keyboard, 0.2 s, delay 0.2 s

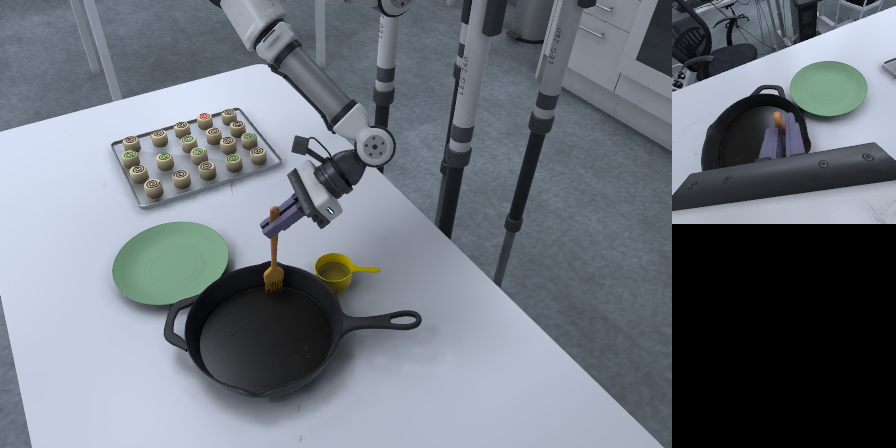R -112 676 718, -79 55 -28, -33 0 94, 6. Base. Camera 1590, 0 68 73, 100 0 0

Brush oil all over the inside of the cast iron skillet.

> a6 w11 x6
